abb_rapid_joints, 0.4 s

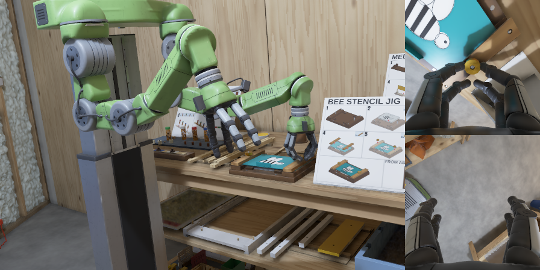R joints 0 -5 81 55 58 -145 86, 580 -197 246, 34 0 -94, 83 -47 30, 126, tips 18 -74 147, 18 74 147, -18 74 147, -18 -74 147. L joints 21 -17 77 47 128 137 -26, 469 346 66, -1 0 -100, 69 72 -1, 23, tips 18 19 147, 18 -20 146, -18 -10 143, -18 10 143. Torso joints 755. Base. Camera 1096 -904 461, -64 74 -20, 77 63 -10
T_ROB_R: MoveAbsJ [0.0,-4.6,80.9,55.1,57.7,-145.0,85.8], vmax, fine, tool0;
T_ROB_R: g_MoveTo 126.1;
T_ROB_R: Set_thumb [18.4,-73.9,146.6];
T_ROB_R: Set_index [18.4,73.8,146.7];
T_ROB_R: Set_middle [-18.4,73.7,146.7];
T_ROB_R: Set_ring [-18.4,-73.8,146.7];
T_ROB_L: MoveAbsJ [20.9,-17.0,76.7,47.0,128.5,136.7,-26.1], vmax, fine, tool0;
T_ROB_L: g_MoveTo 23.2;
T_ROB_L: Set_thumb [18.2,19.0,146.6];
T_ROB_L: Set_index [18.4,-20.2,146.4];
T_ROB_L: Set_middle [-18.4,-10.0,143.0];
T_ROB_L: Set_ring [-18.4,9.8,143.2];
Set_torso [754.6];
Set_base [0.0,0.0,0.0];

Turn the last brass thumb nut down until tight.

T_ROB_R: MoveAbsJ [0.0,-4.3,81.5,54.5,58.2,-145.6,86.2], vmax, fine, tool0;
T_ROB_R: Set_thumb [18.4,-73.8,146.7];
T_ROB_R: Set_index [18.4,73.6,146.7];
T_ROB_R: Set_middle [-18.4,73.6,146.7];
T_ROB_R: Set_ring [-18.4,-73.6,146.7];
T_ROB_L: MoveAbsJ [20.9,-24.2,85.3,44.2,130.6,133.5,-75.2], vmax, fine, tool0;
T_ROB_L: g_MoveTo 8.2;
T_ROB_L: Set_thumb [18.4,10.0,143.5];
T_ROB_L: Set_index [18.4,-6.3,141.5];
T_ROB_L: Set_middle [-18.4,-9.9,142.4];
T_ROB_L: Set_ring [-18.4,9.7,142.1];
Set_torso [750.9];
Set_base [0.1,-0.1,0.0];
